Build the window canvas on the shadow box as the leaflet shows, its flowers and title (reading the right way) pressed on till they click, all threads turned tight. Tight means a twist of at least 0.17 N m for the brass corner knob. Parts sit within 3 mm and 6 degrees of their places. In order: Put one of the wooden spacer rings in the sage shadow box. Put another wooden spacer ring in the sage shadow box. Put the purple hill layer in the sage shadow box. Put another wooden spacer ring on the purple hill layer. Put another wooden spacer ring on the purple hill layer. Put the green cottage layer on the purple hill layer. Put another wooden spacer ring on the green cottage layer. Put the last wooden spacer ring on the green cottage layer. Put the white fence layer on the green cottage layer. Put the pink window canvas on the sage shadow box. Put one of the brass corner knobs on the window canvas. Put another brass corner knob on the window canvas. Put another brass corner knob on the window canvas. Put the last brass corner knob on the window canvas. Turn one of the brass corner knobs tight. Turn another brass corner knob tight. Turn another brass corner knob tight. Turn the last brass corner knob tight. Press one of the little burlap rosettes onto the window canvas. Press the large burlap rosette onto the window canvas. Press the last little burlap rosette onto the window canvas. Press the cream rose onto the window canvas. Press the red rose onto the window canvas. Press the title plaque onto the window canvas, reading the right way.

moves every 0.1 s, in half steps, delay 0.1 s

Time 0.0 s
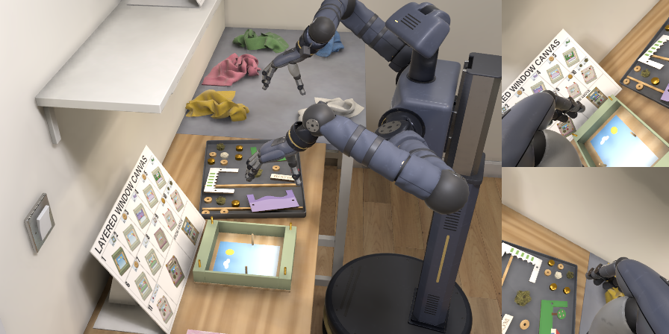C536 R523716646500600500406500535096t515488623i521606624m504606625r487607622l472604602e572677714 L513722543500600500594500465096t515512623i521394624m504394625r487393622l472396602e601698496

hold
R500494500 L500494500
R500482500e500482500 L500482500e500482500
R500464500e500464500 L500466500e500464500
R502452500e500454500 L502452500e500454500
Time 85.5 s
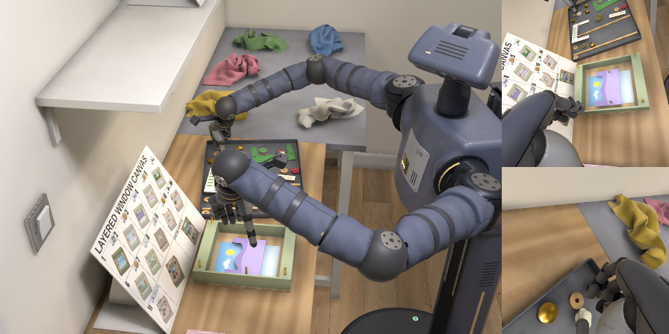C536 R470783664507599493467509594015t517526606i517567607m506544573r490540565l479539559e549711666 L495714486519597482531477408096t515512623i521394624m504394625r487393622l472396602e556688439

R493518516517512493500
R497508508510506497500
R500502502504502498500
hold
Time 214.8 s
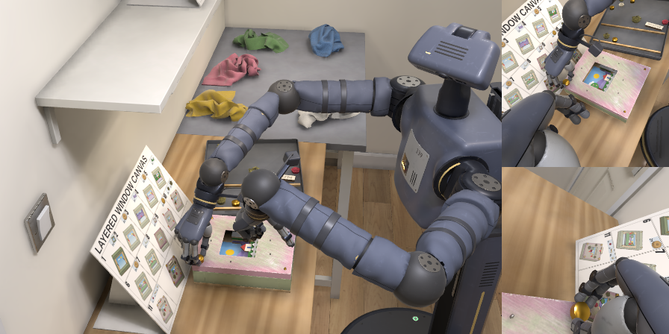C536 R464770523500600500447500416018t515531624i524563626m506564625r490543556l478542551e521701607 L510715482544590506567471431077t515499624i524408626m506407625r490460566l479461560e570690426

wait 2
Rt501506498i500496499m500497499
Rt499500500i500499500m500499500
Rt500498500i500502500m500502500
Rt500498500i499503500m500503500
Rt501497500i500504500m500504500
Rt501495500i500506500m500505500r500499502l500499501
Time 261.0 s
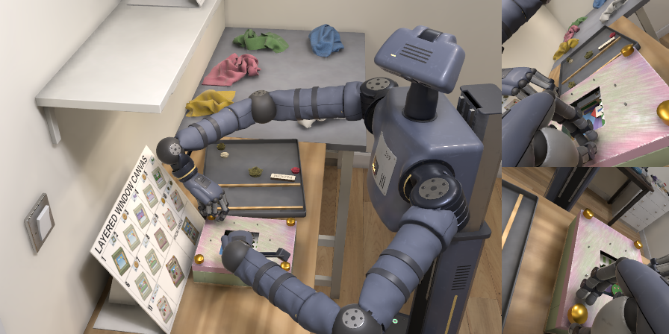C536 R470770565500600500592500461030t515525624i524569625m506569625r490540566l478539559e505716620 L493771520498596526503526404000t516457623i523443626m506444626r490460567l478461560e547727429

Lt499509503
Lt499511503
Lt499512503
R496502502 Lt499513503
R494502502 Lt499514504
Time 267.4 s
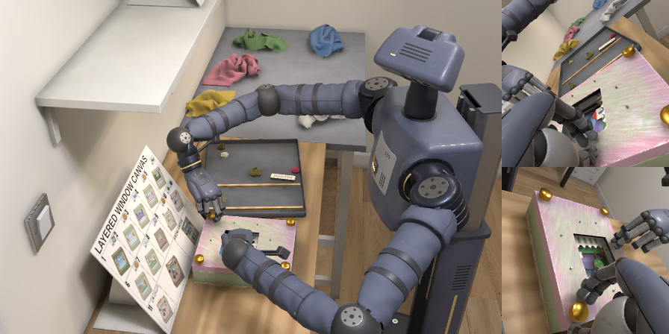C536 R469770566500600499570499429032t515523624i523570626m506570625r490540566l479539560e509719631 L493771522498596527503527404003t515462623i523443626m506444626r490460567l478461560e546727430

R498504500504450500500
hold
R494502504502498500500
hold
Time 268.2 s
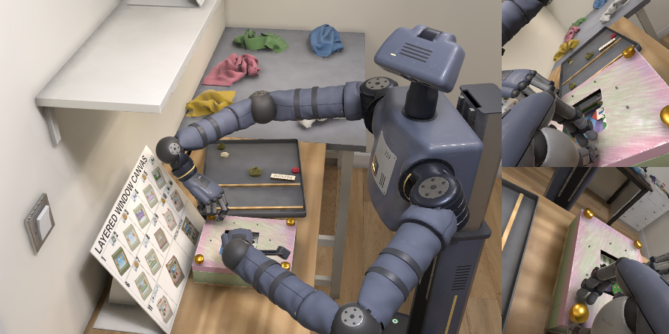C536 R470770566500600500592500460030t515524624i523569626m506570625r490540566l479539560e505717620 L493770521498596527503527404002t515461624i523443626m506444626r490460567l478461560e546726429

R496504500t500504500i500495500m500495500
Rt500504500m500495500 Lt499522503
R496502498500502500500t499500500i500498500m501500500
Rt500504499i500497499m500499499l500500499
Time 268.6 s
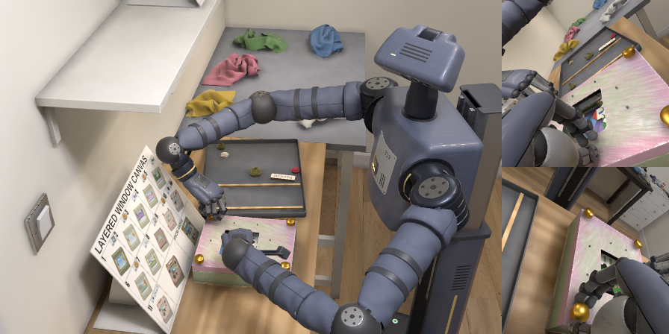C536 R470770566500600500592500460020t515528625i524563626m506564625r490540566l479539560e505717620 L493770521498596527503527404002t515461624i523443626m506444626r490460567l478461560e546726429

R496504500500504500500t500509497i499495498m500497498r500500497l501500498
R496504500500512500500t501511497i499494498m499495498l501500497
R496502500500540498500r500500497
R496502500500568498500t501510497i499493498m500495498r500500497l501500497e521506566
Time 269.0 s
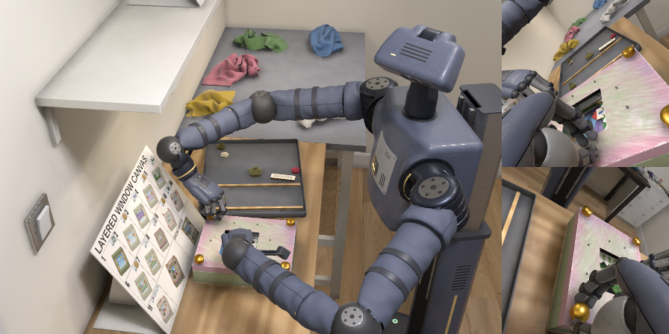C536 R469770566499600500590500456019t515530624i524563625m506564625r490540564l479539558e506717621 L493770521498596527503527404002t515461624i523443626m506444626r490460567l478461560e546726429

R496502500500586500500r500500497 Lt499523504
R496502500500594500500r500500497l500500498
R496502500498596500500t502510498r500500497l500500498e542500587
R496502500498594500500
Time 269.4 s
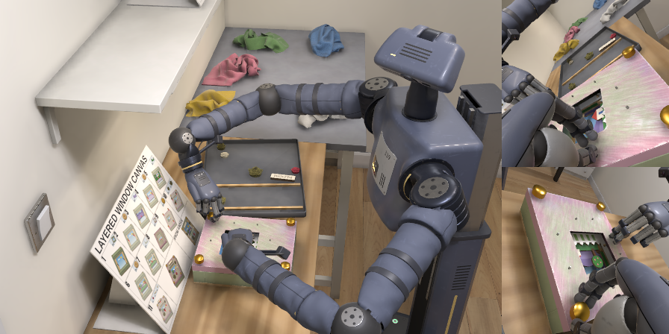C536 R469770566500600501551501414018t515530624i524562625m506564625r490540560l479539555e511719636 L493770521498596527503527404003t515461624i523443626m506444626r490460567l478461560e546727429

R496502500500590500500r500501498l500501498
R494502500500584500500
R494502500498576502500e525476542
R496502500498570502500r499501499l500501499
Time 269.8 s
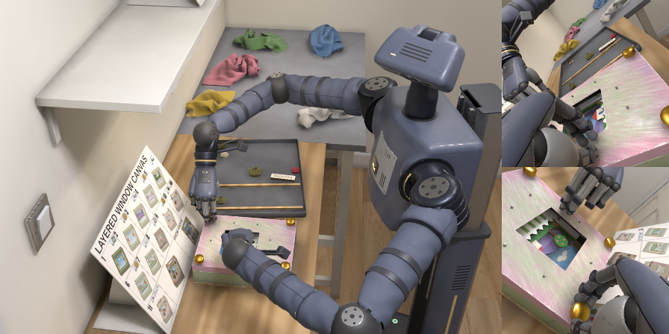C536 R470770566500600501488501401018t515530624i524562625m506564625r491541558l479540552e519717650 L493770521498596527503527404003t515461624i523443626m506444626r490460567l478461560e546726430

R496502500500566500500
R494502500500564498500
R494502500500566498500r500501499l500501499
R496502502500568500500
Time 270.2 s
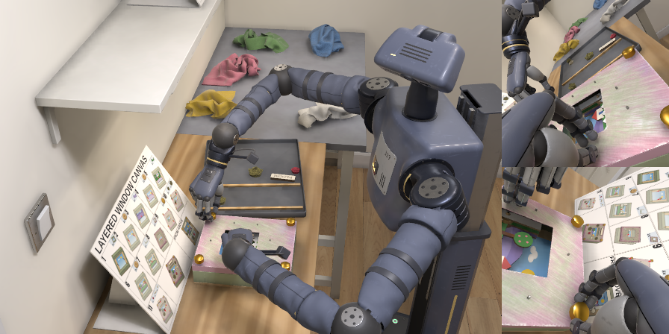C536 R470770566500600500442500418018t515530624i524562625m506563625r490542557l478541551e522713654 L493770521498596527502527404003t515461624i523443626m506444626r490460567l478461560e546727429

R496502500500574500500
R494502500500582500500
R494504500500590500500
R494502500500596500500
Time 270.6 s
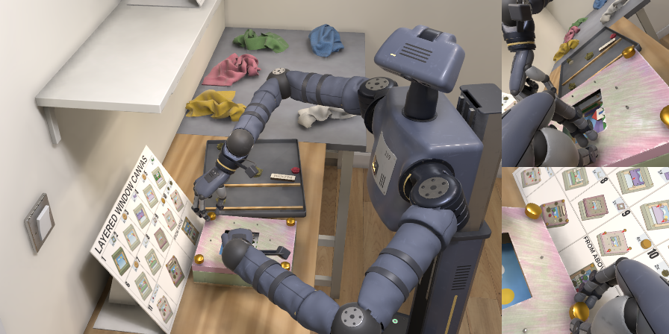C536 R470770566500600500408500460018t516530624i524563626m506563625r490542556l478542551e520716651 L493770521498596527503527404003t515461624i523443626m506444626r490460567l478461560e546727429

R496502500500592500500e463516433
R496502502502580500500 Lt500523503
R496502502502548500500
R496502502502518500500
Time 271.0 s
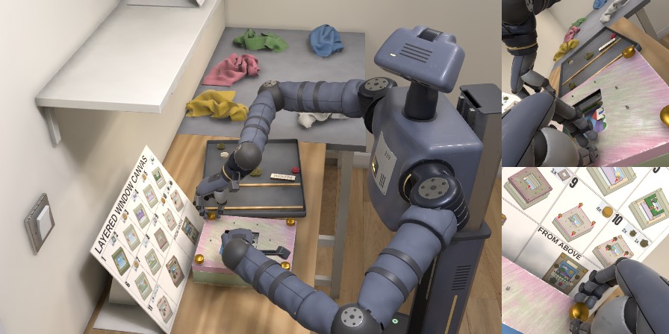C536 R470770566500600500403500523018t516530624i524562626m506563624r490542556l478542551e513720639 L493770521498596527502527404002t515461624i523443626m506444626r490460567l478461560e546727429

R496502502
R496502502500500498500
Rm500497500r500501500
hold
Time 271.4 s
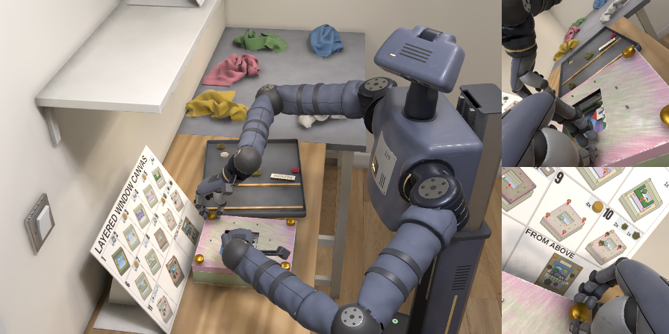C536 R470770566500600500405500531018t516529624i524562625m506563624r490542556l478542551e512721637 L493770521498596527503527404003t515461623i523443626m506444626r490460567l478461560e546727429

Rt501509498i499495499m500498500
Rt500503499i500498499m500499499
R496504502500498500500t500499500i500501500m500501499r500499500
R496502500500494500500t500498500i500502500m500502499
R496502500500486498500t500497500i500504500m500504500 Lt499523504
R496500500500458498500t500497500i500505500m500505500
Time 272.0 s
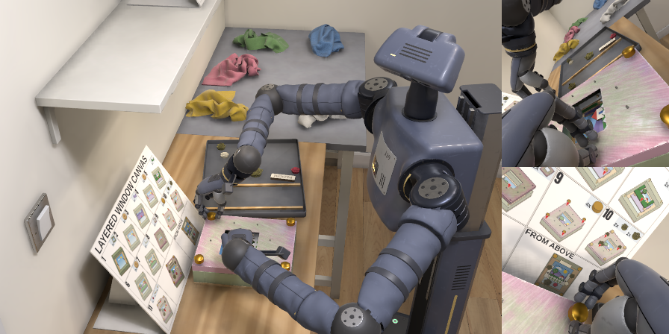C536 R469770566499600500405499530022t516527625i524563626m506564624r490542556l478542551e512721637 L493770521498596527503527404003t515461623i523443626m506444626r490460567l478461560e546727429

R496500500500426500500t499496500i500506500m500505501r500499504l500499503e528480558
R498502500500408500500t499498500
R498502500500404500500i499502500r500499507l501498506
R498502498498408500500m500501500l500499503
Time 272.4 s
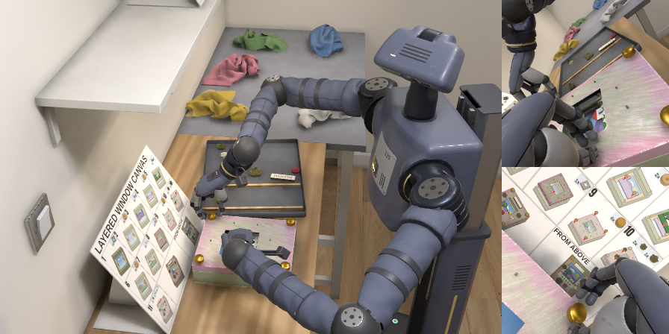C536 R469770566500600501401500485031t515523625i524570626m507569625r490541559l478541553e517717647 L493770522498596527502527404003t515462623i523443626m506444626r490460567l478461560e546727429

R496500498498416500500r500499504e522476534
R496500498498424500500r500500502l500500502
R496502498498430500500r500500502 Lt499522504
R496502498498436500500
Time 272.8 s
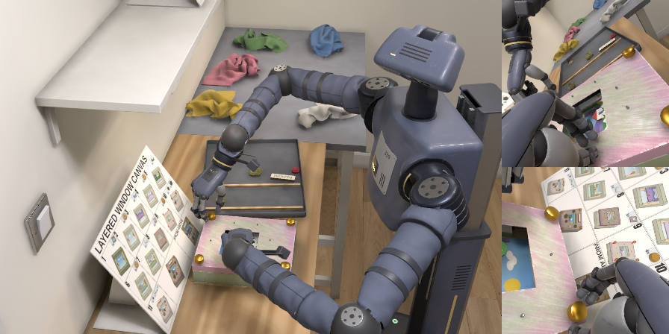C536 R469770566500600501428500430032t515523625i523570626m507570625r490540564l478540556e522713654 L493770522498596527502527404003t515462624i523443626m506444626r490460567l478461560e546726430

R494502500498438500500l501500502
R496502498500436500500
R498504498500432500500
R496502498500426500500
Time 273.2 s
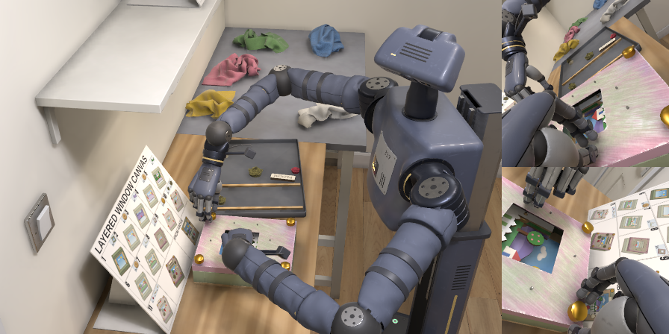C536 R469770566500600500468500405032t515523625i523570626m507570625r490540566l479539559e521714653 L493770521498596527503527404003t515461624i523443626m506444626r490460567l478461560e546726429

R496502500500420498500
R496502498500414498500
R496504498500408500500e461506429
R496506498502404500500 Lt499522503
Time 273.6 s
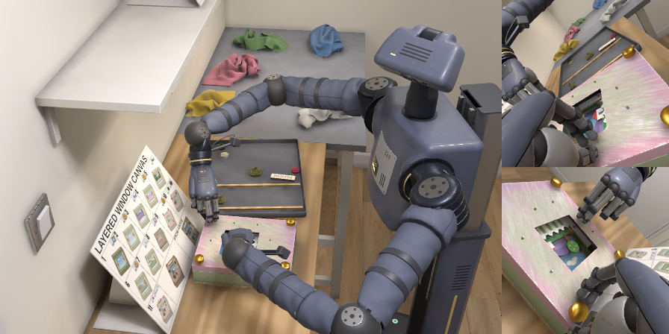C536 R469769566500600500524500403032t515523625i523570626m507570625r490540566l479539559e515718644 L493770521498596527503527404003t515461624i523443626m506444626r490460567l478461560e546726429

R496504498502404500500
R496504498502408500500e466486411
R496504500502418500500
R496504500502450500500
